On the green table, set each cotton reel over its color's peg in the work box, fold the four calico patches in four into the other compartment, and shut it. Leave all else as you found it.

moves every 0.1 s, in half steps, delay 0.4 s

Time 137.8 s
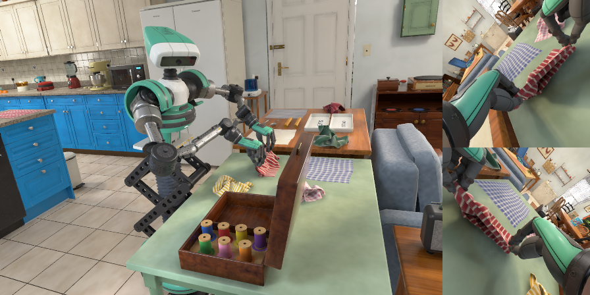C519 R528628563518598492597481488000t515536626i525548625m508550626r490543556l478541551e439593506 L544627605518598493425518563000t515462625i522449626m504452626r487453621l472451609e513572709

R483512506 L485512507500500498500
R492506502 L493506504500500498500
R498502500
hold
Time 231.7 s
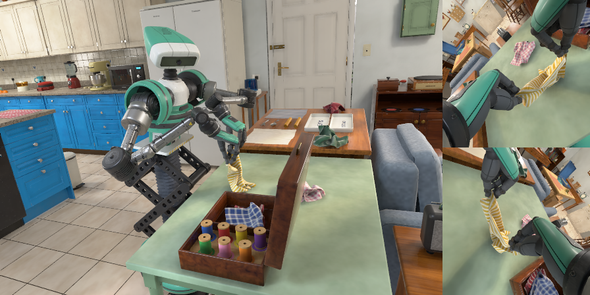C519 R499606530499600500593500537000t514540626i524547625m505549626r490543556l478542551e403592503 L508605566501600500415501552000t514460625i521449626m504451626r487453621l473451609e528569654

R544464532500512498500m500493496 L548466535500504500500
R544464532500512498500 L548464533
R542464532500512500500 L548464533500502500500
R541464530500514500500 L548466533500502500500
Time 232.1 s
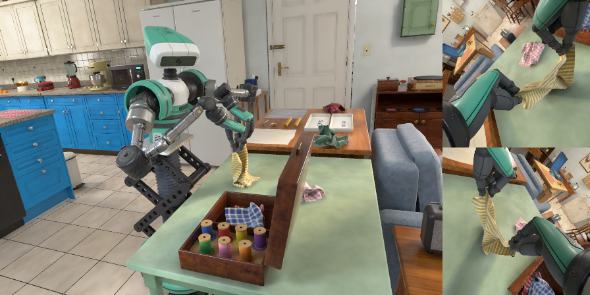C519 R507598536499600500597501525000t515540626i524547625m505548626r490543556l478542551e417591501 L517597573501600500416501554000t514460625i521449626m504451626r487453621l473451609e529565664

R541464530500514498500 L548466535500504500500
R542466532500512498500 L548466535e493480544
R542466532500512500500 L550466534500502500500
R542464532500512500500 L548464533500502500500
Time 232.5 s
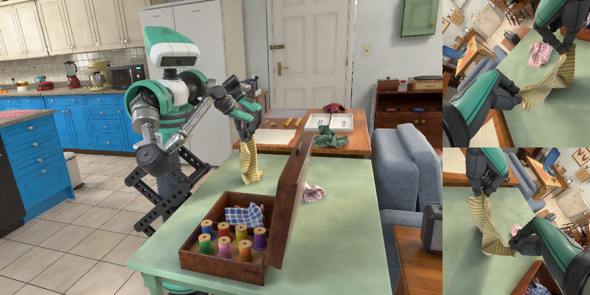C519 R516590543500600500599500516000t515540626i525547625m506548626r490543556l478542551e434591503 L528590580501600500417501556000t514460625i521450626m504451626r487453621l473451609e529562675

R542464532500514500500e560460512 L548466533500504500500
R541464530500514498500e553456511 L548464533
R541466530500512498500e550454512 L548466533500502500500
R539468529500510500500e544452513 L544468532500502500500
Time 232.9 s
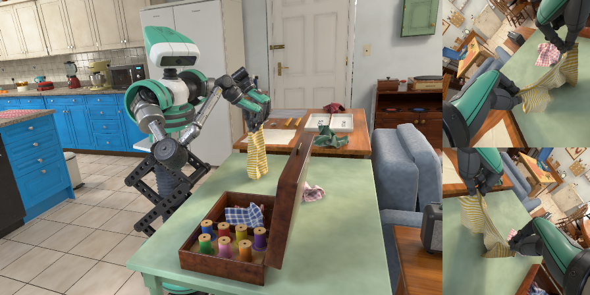C519 R525583549500600500600500507000t515540626i525547625m506548626r490543556l478542551e449588507 L538583587501600500418500558000t514460625i521450626m504451626r487453621l473451609e528559684

R534470526500510500500e538460516 L539472529500504500500
R526476519500508498500e530474518 L531476522
R517484515500506498500 L522484516
R509492506 L512492508
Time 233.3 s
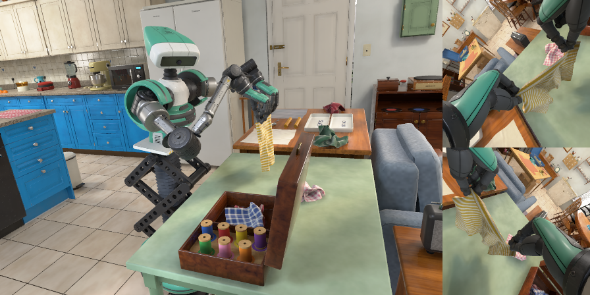C519 R534576556500600500600500497000t515540626i525547625m506548626r490543556l478542551e461579510 L548576594500600500420500559000t514460625i521450626m504451626r487453621l473451609e526556690

R502496502 L502496502
hold
hold
hold
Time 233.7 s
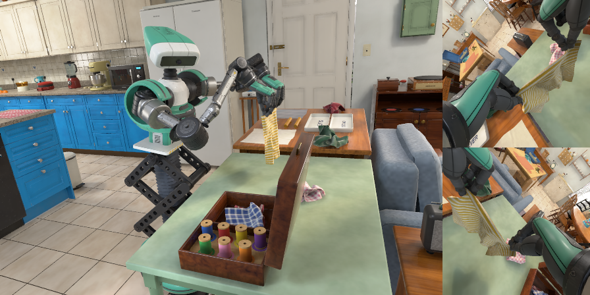C519 R540571560500600500600500491000t515540626i525547625m506548626r490543556l478542551e468573514 L555571599500600500421500561000t514460625i521450626m504451626r487453621l473451609e525555693

hold
hold
hold
hold
